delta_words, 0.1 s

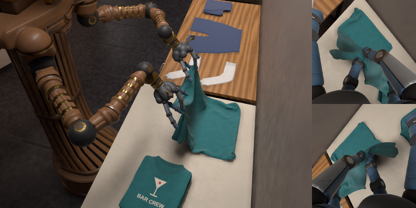R 130 994 931, 65 74 -19, -71 67 22, 0, tips 0 -8 182, 116 0 177, 7 6 182, -116 0 177. L 232 993 1271, 64 74 -19, 71 -67 -21, 0, tips 0 8 181, 116 0 177, 1 -9 183, -116 0 177. Base. Camera 2131, 0 72 70, 100 0 0

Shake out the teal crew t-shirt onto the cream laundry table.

R left 22 down 23 away 7 tipleft 1t500533478i501500500m493456468r500500499 L left 22 down 23 away 7 tipleft 1t500469479i500500499m499546466r500500500 B500500500
